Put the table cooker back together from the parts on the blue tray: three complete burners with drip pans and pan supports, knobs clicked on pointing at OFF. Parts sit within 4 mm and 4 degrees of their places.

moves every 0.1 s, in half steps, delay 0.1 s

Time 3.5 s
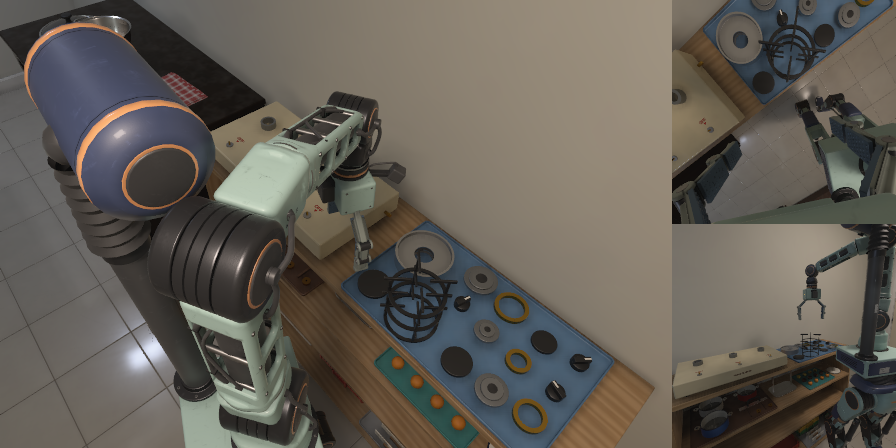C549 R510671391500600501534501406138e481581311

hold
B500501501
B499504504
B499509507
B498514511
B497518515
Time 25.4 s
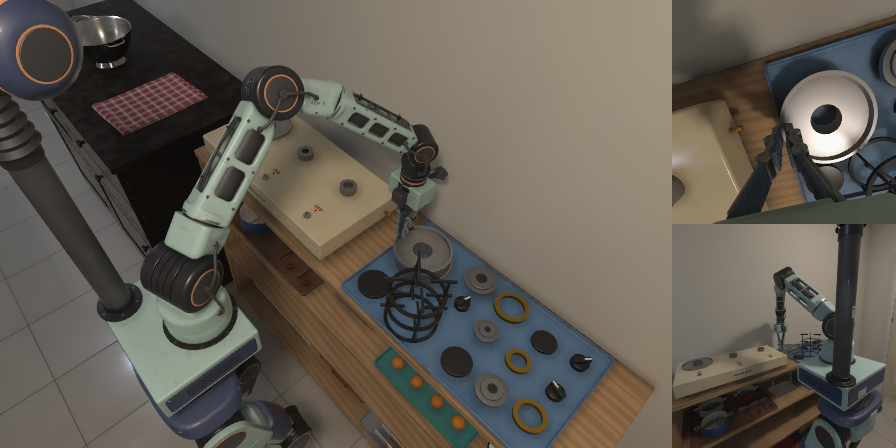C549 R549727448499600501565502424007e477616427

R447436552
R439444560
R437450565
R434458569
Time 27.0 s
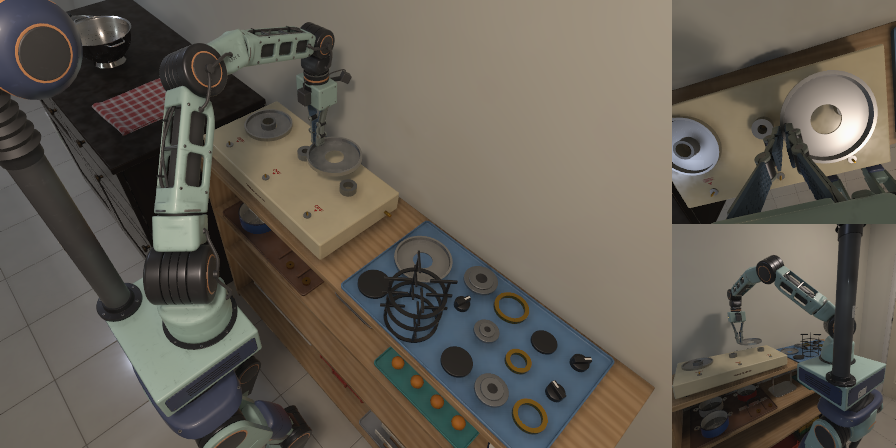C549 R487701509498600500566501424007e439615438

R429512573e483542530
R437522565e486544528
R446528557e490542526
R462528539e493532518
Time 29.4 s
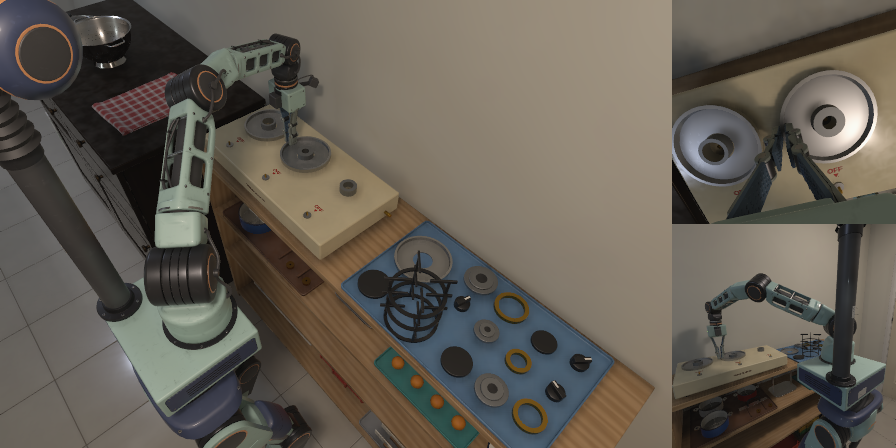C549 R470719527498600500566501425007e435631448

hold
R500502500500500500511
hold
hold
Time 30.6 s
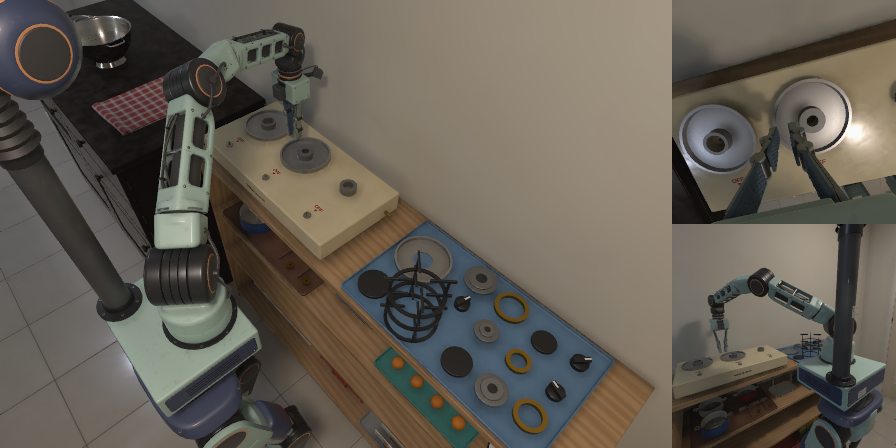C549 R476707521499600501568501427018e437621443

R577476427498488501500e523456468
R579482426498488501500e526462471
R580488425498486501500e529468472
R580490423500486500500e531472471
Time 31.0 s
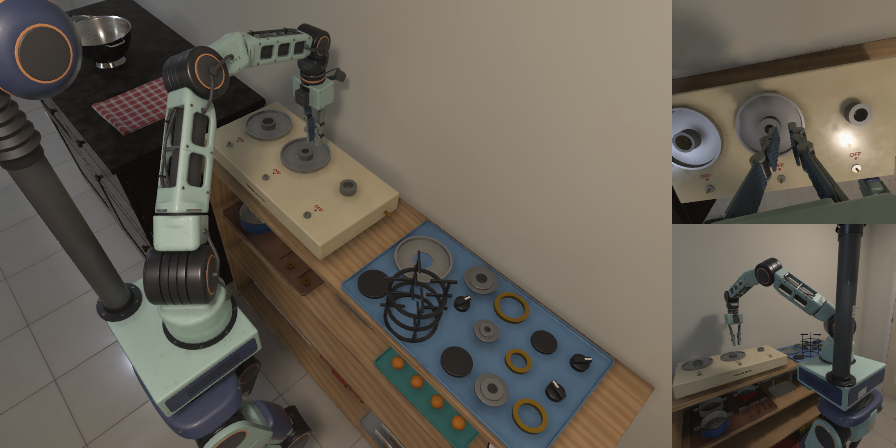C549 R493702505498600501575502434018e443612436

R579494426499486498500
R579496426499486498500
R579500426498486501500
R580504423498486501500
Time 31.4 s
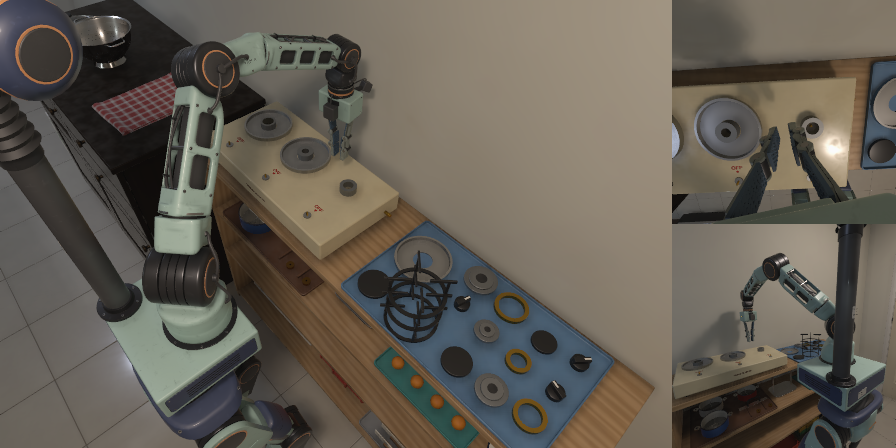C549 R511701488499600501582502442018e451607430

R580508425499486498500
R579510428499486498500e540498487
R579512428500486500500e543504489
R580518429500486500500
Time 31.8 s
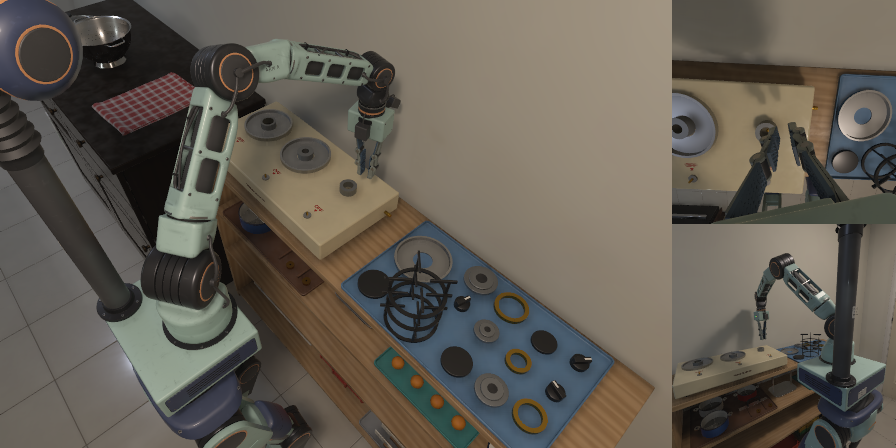C549 R527703474499600501587501451018e458606427

R579524428499486498500
R580526429499486498500
R577530433500486500500
R581532431500486500500
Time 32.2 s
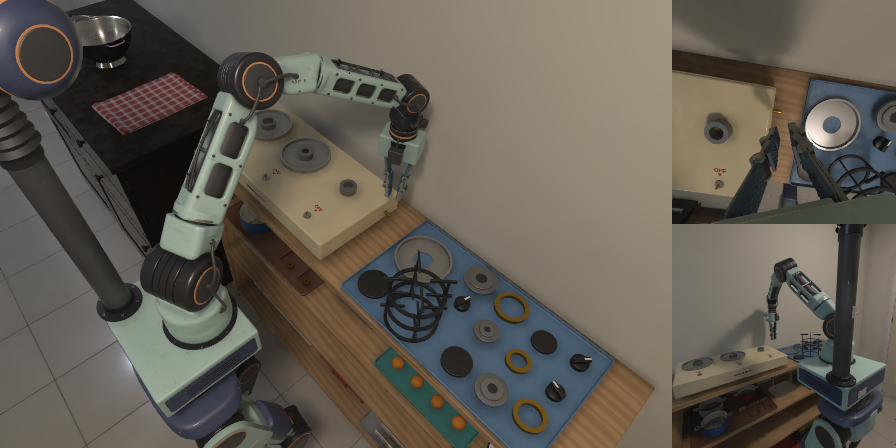C549 R545708459499600501592501460018e470608424

R579536432500486500500e559530489
R578538435499486498500
R576542436499488498500
R574542439502488499500
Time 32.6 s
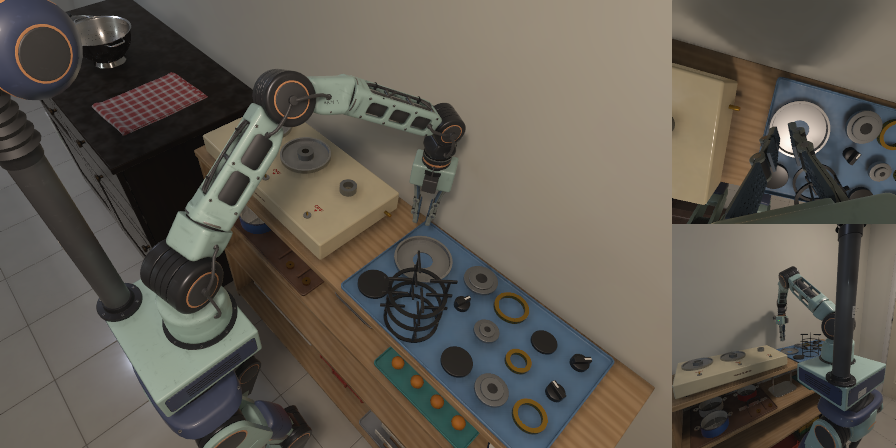C549 R562715444499600500596501471018e484615421

R571544442502488499500
R556538453499492498500
R538528468499494498500
R524518481
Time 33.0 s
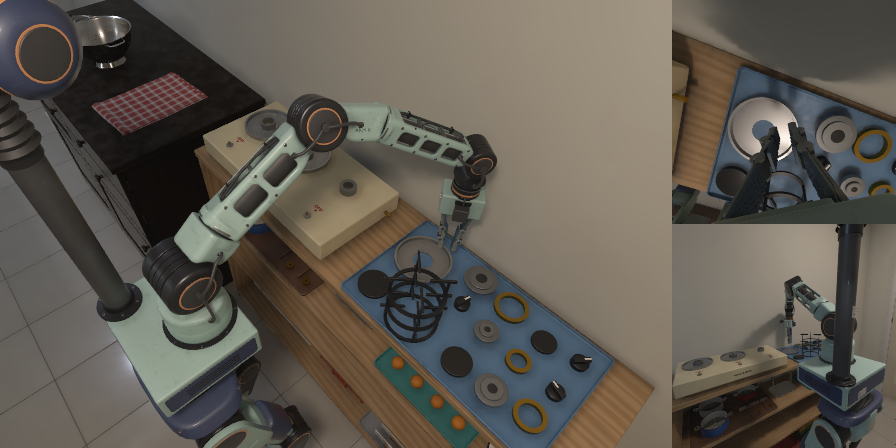C549 R577725432499600501598501478018e497624416

R513512490
R507506497
hold
hold
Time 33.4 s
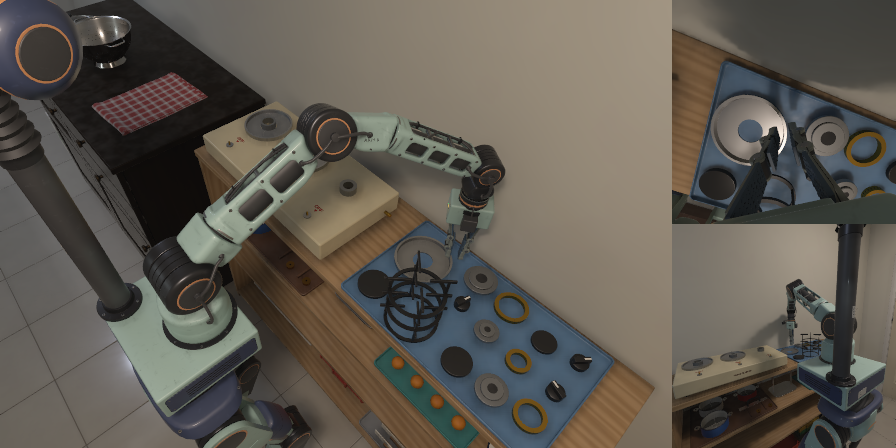C549 R581727429499600501598501480018e501627414

hold
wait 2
R498520501
R498540501e504518509
R500544500e505522511
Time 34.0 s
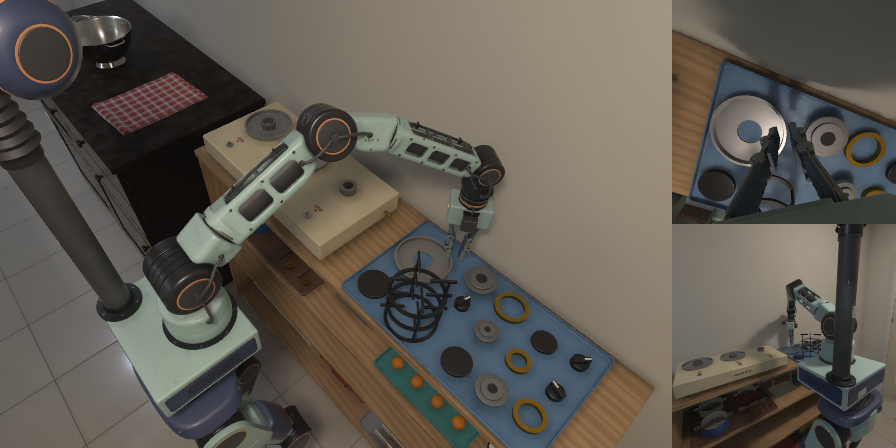C549 R581730429499600501598501480018e501629415

R500532500
R499522498
R500516500
R500508500
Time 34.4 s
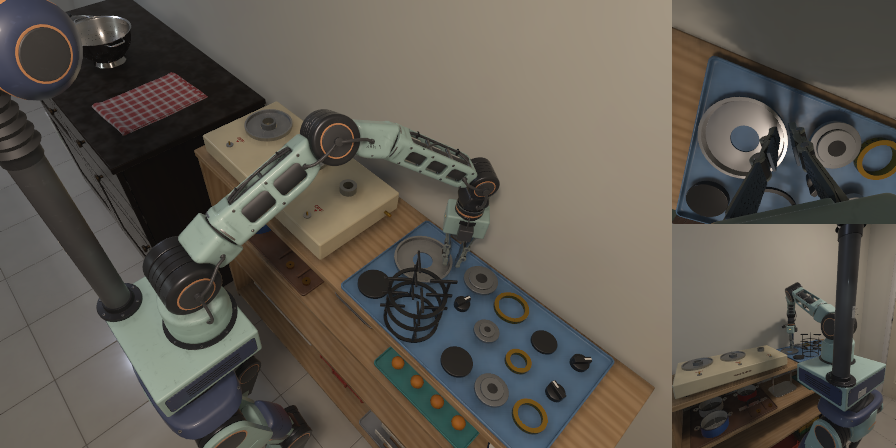C549 R581737429500600501598501480018e502632416

R500502500
hold
R500500500500500500482
hold
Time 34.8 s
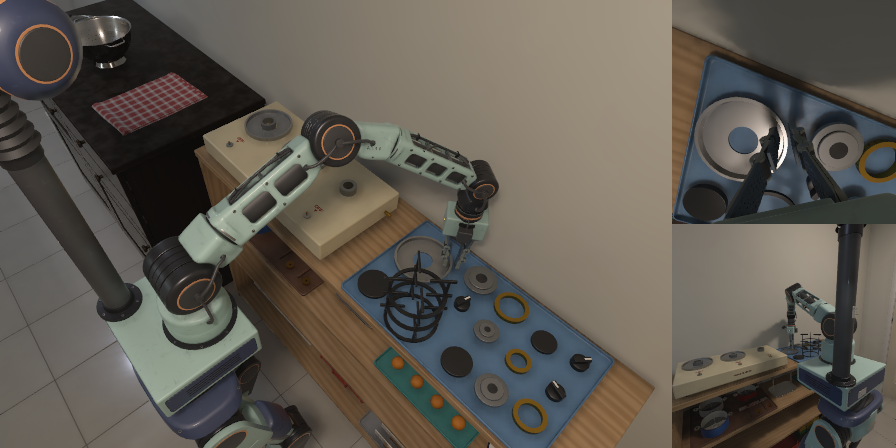C549 R581738429500600501598501480015e502632416

hold
hold
hold
hold
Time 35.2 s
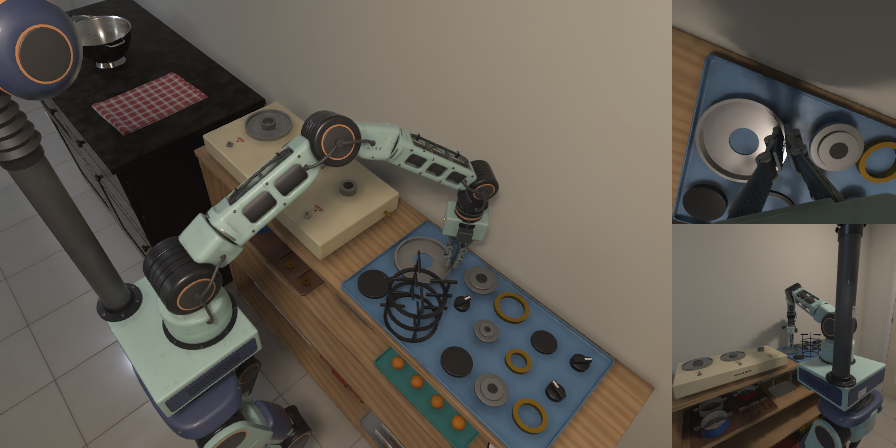C549 R581738429500600501598501480005e502632416

hold
hold
R498484501
R497468503
R485448511500506500500
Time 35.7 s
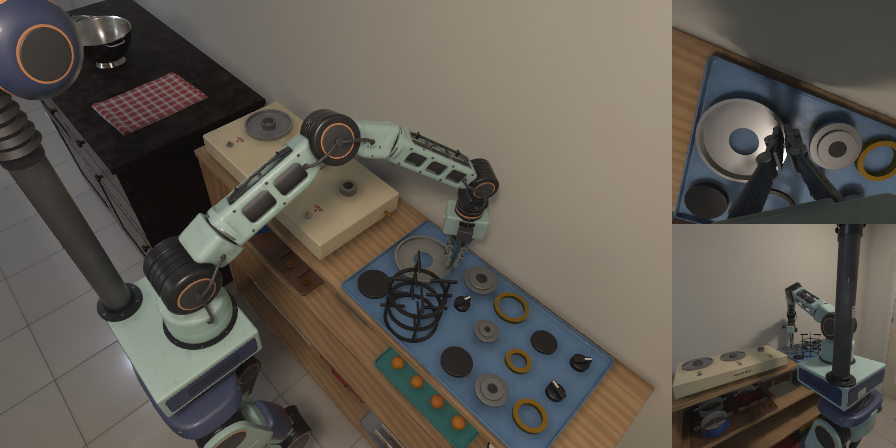C549 R581734429500600501598500480004e501630416

R470438520500512500500
R454430529500518500500
R440428538499522503500
R433432545499524503500
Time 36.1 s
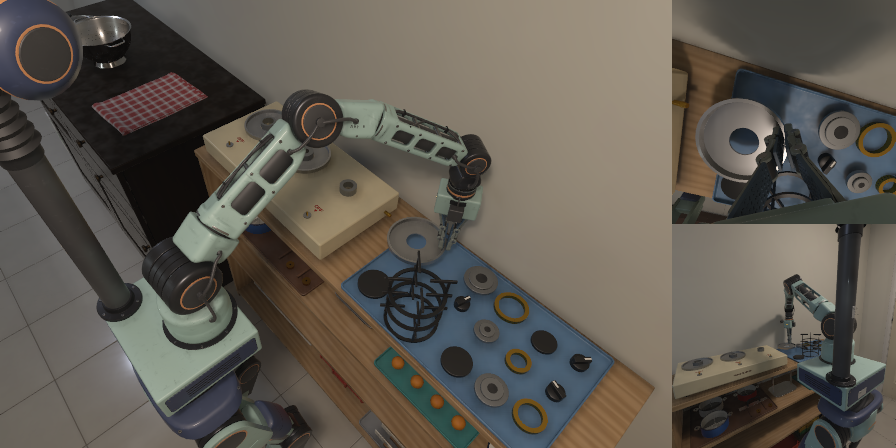C549 R573722434500600501595500469004e494622417

R431438546498526501500e435458520
R427444548499528503500e432462519
R424450551499528503500
R421460555501526502500
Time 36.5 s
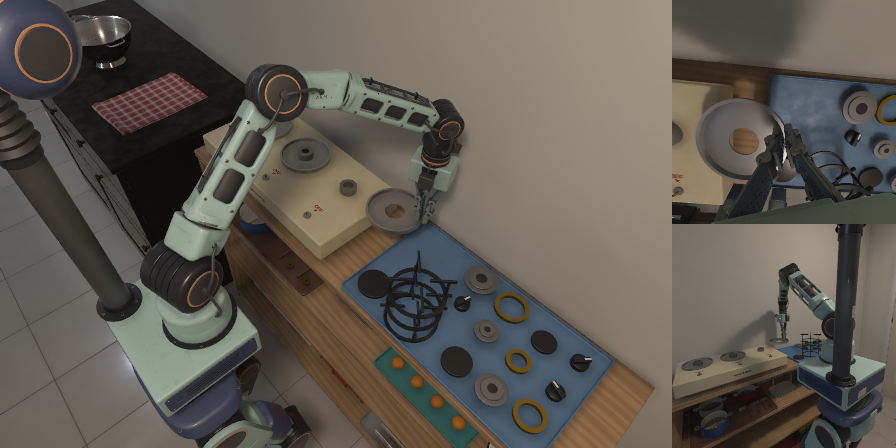C549 R555708446500600500586501449004e476609421

R419468554501526502500
R417480554499526503500
R417494554499526503500
R424510551501522502500e448494516
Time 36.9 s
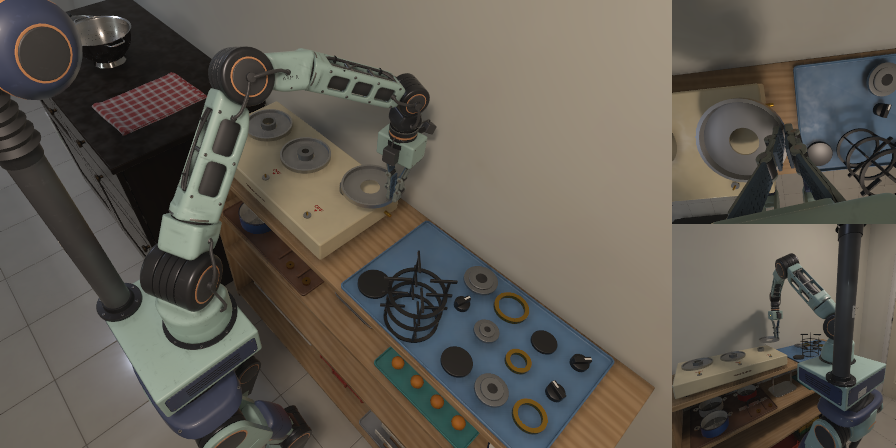C549 R539703456499600500575501434004e465605422

R439522540501518502500
R459526527500512500500
R474526516500508500500
R488518508501504502500
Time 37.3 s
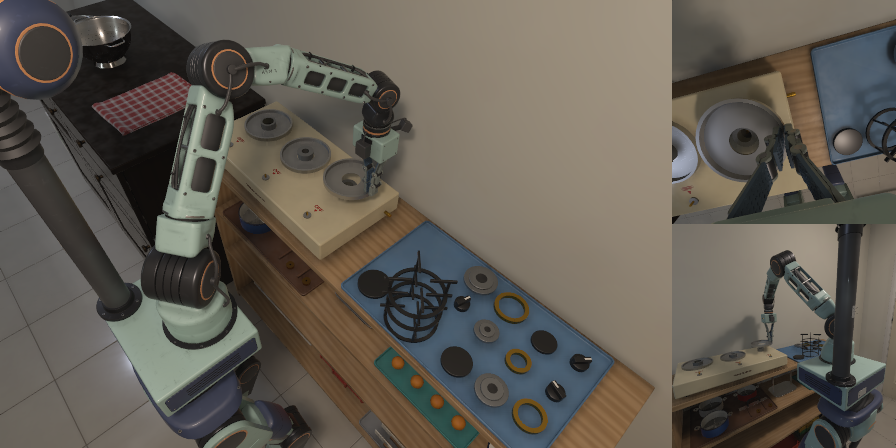C549 R526708464499600500566501425004e455604426

R496512502
R500504500
hold
hold
hold
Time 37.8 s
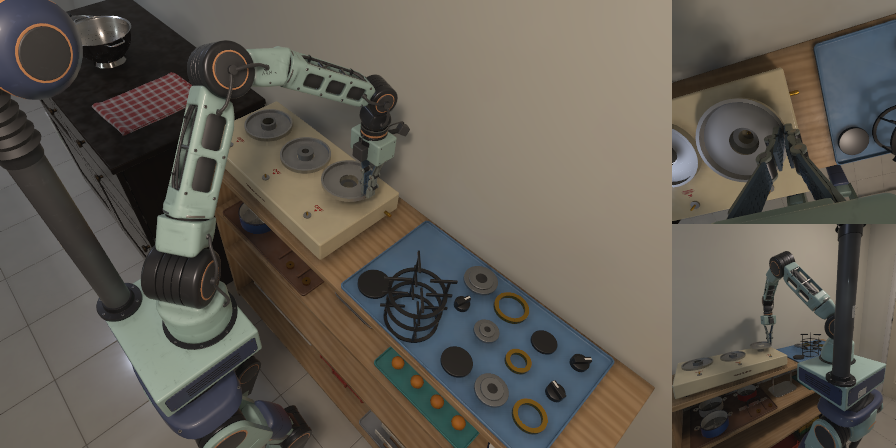C549 R526710464498600500566501425004e456605426

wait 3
R499508503503500501500
R499516503
R498520501
R498518501
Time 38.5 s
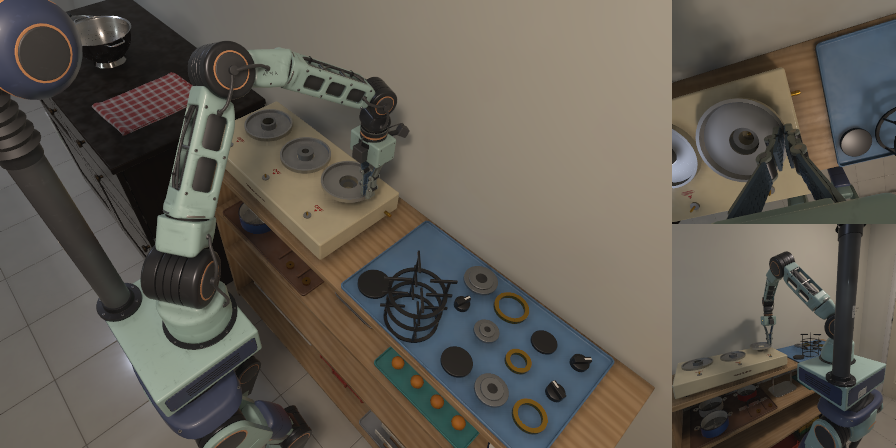C549 R526712465498600501566502425004e456605427

R500520500
R500522500
R500522500
R500520500
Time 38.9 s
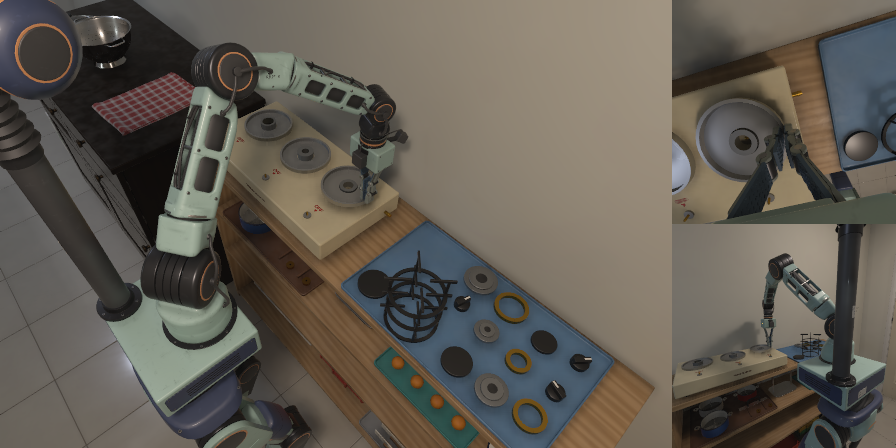C549 R526716465498600501566502425004e457607428

R500512500
hold
hold
R500502500500500500512
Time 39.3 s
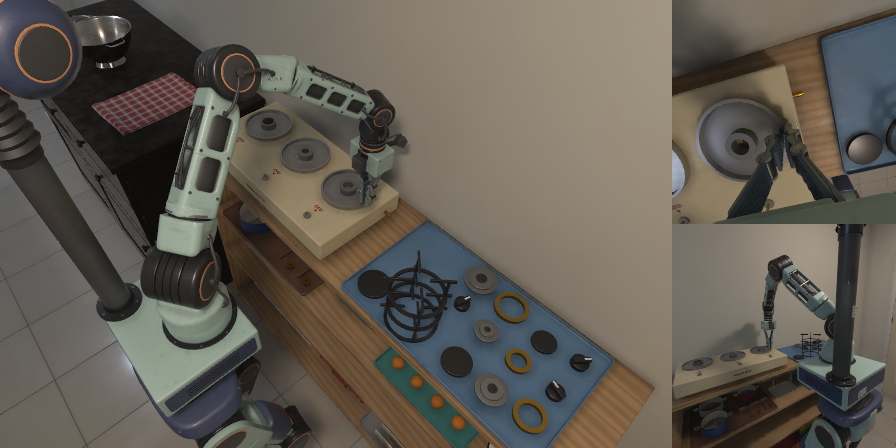C549 R525719465498600501566502425004e458608429

hold
hold
hold
hold
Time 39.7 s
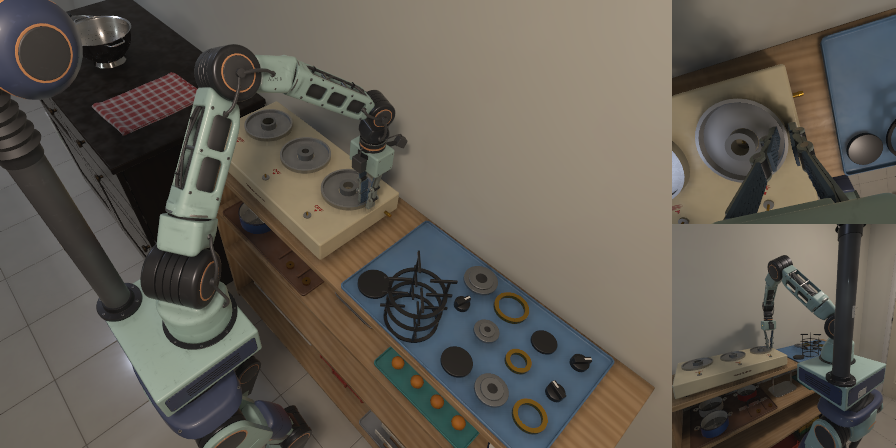C549 R525719465498600501566502425018e458608429

hold
R500490500
R502470499
R512454492502498499500
R526450480501494497500
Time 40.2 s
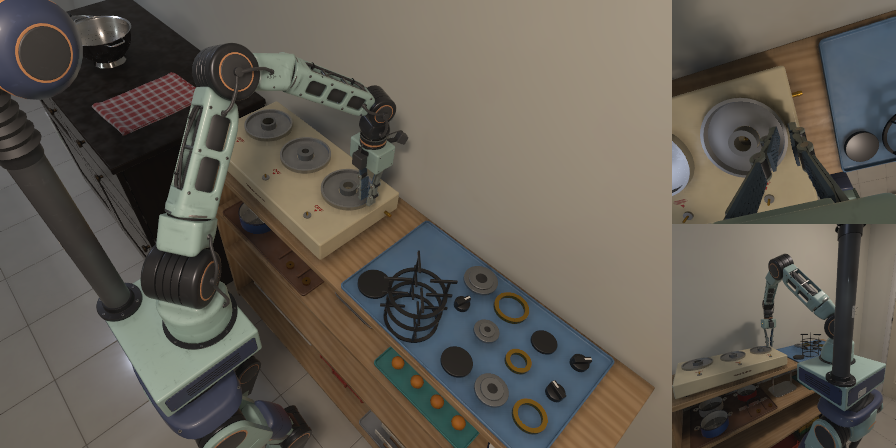C549 R526715465498600502566502425018e457607428

R546452465503488497500
R565456454505482496500e525486472
R579466441507478495540e535490469
R583482435508478492540e543494468
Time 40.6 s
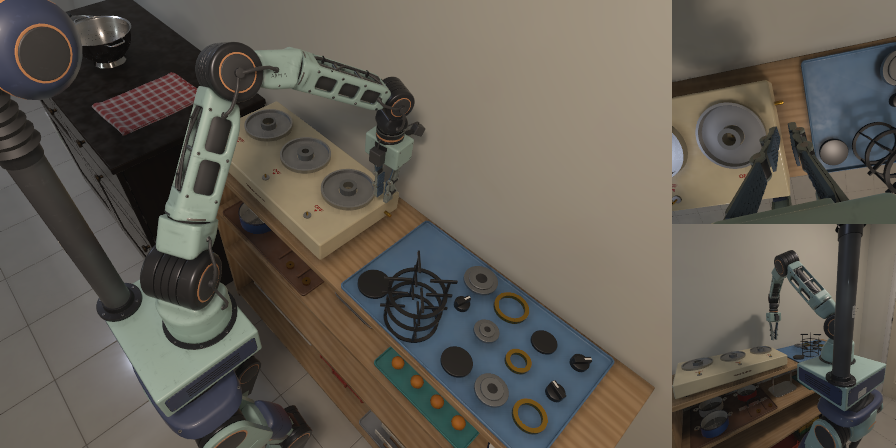C549 R540704454501600505575502434018e463602420

R586496431508476492540e550498469
R585510434508476494540e558506472
R585526436508476494540e565514473
R584534439508474494540e568522472
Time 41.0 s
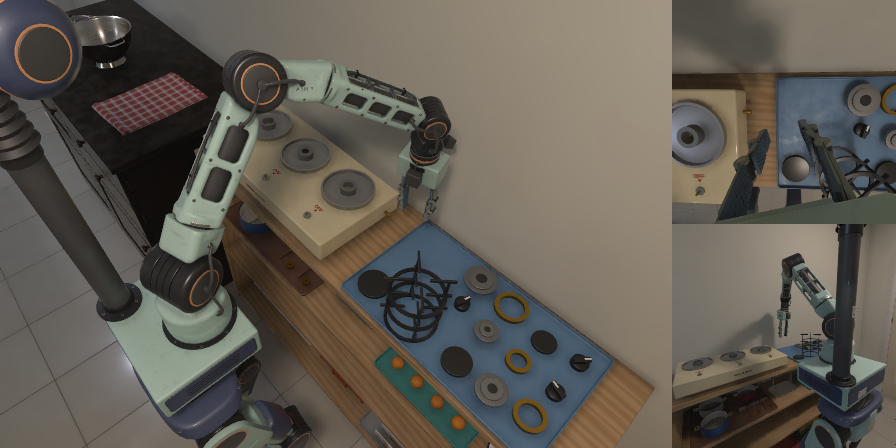C549 R559706440505599512586502449066e476604414

R583538441510474493531e571528468
R581542440510476493500e572532466
R581542442510476493500e575538462
R580544445511476495500e578548459
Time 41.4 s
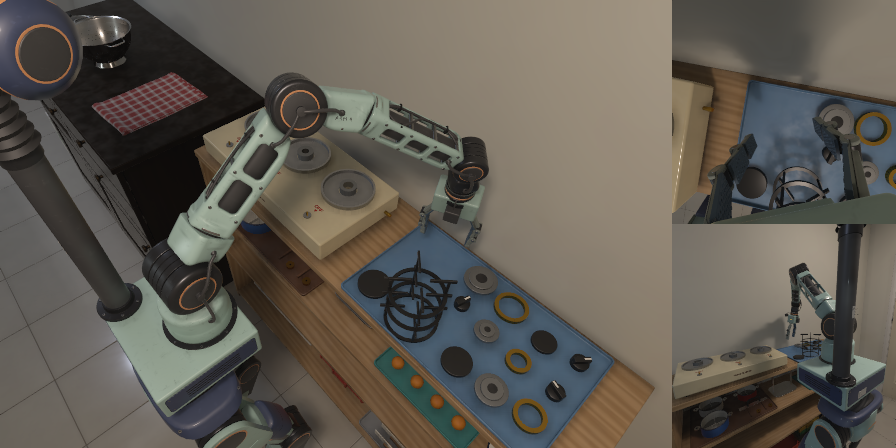C549 R575714429506598520593502464097e488609409

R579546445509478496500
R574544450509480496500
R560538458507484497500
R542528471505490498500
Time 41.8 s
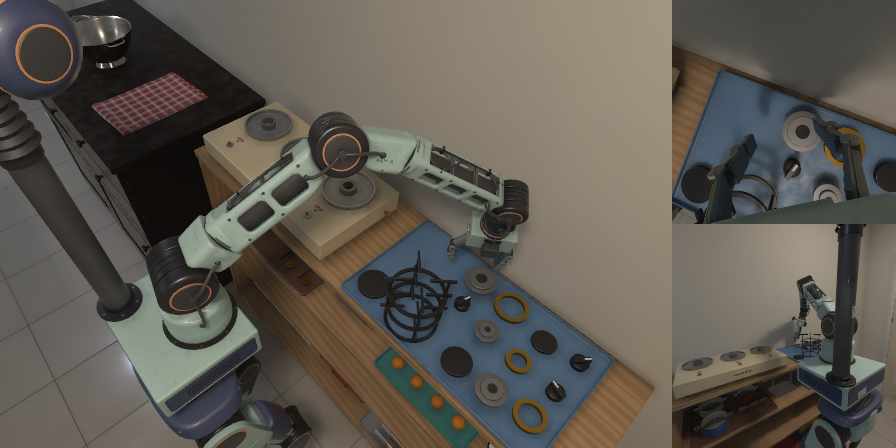C549 R593724416504596528598501482097e509625397

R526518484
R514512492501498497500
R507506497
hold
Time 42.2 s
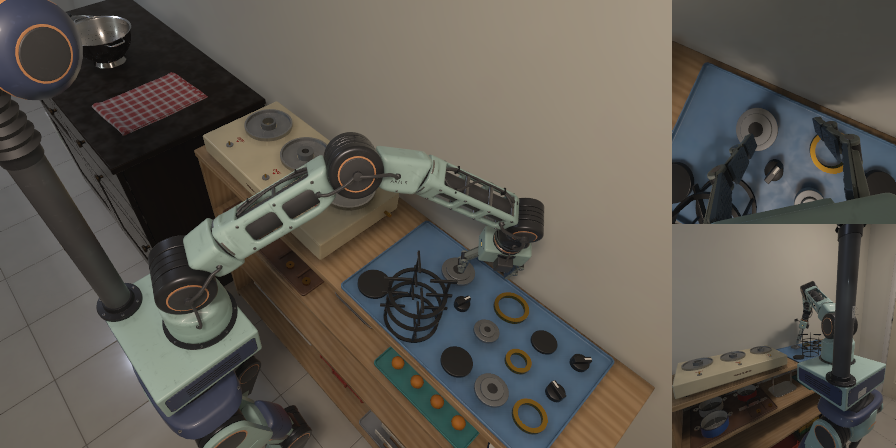C549 R597727414504595529599501484097e512628395

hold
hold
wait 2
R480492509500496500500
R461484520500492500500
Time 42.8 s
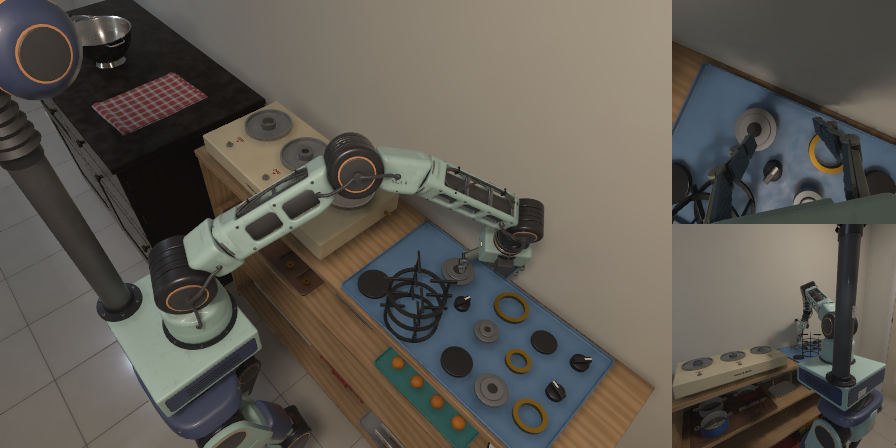C549 R597727414505596529599500484097e511627395

R451482528500484500500
R451490528500478500500
R461502520501482502500
R474512511501488502500
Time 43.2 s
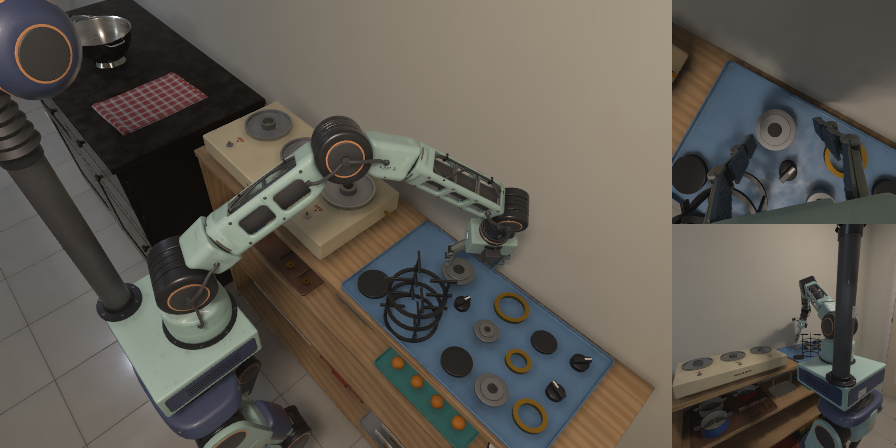C549 R587724419501595530600499497097e506620397

R487514506500492500500
R497510503
hold
R500502500
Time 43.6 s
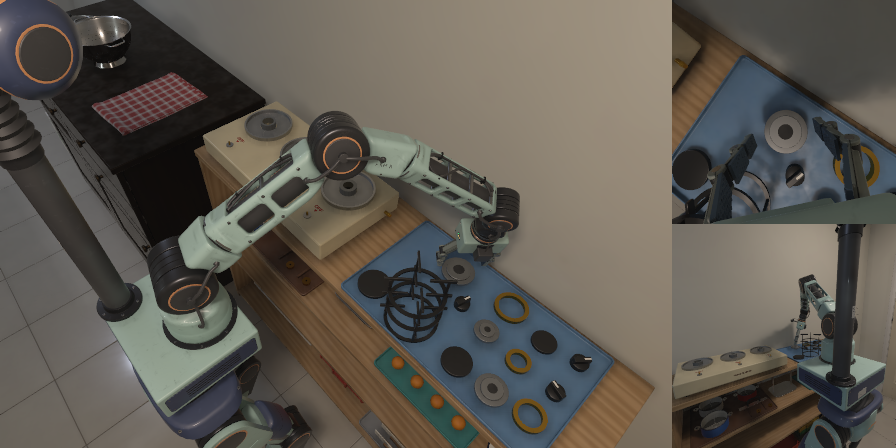C549 R584726420500595530600499502097e506620397

hold
hold
hold
R500522500e506514508
R500540500
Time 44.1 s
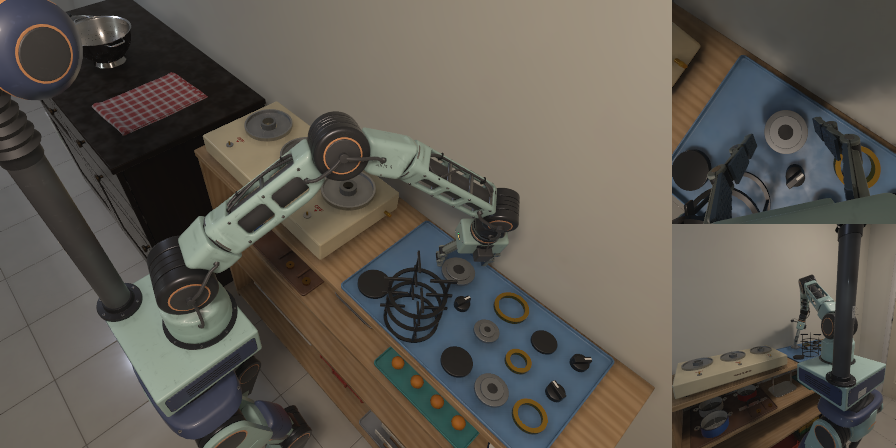C549 R584728420500595530600499501097e506621398

R498542501
R499530498500500500500
R499524498
R500516500
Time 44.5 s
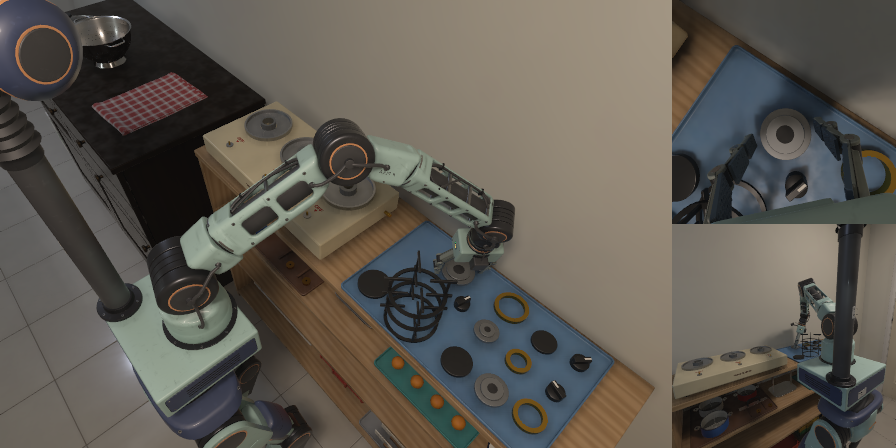C549 R584735420500595530600500502097e508624398

hold
R500502500
R500500500500500500460
R500500500500500500460
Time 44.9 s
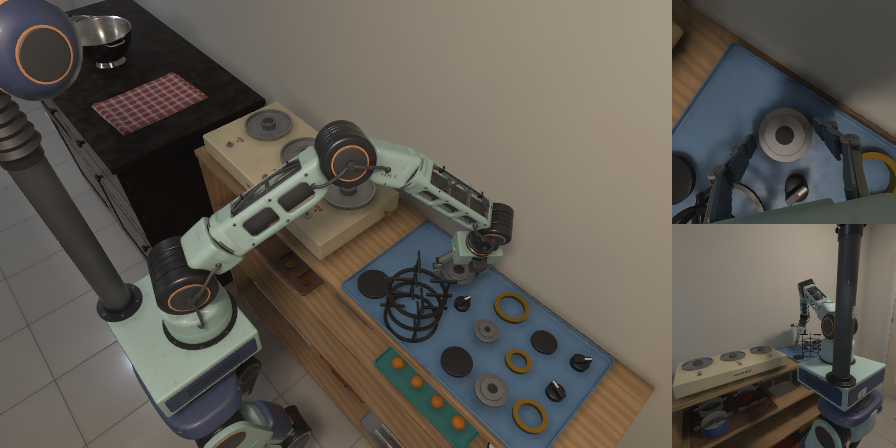C549 R584737421500595530600500502096e509625398

R500500500500500500460
R500500500500500500460
R500500500498500501490
R500500500498500501490
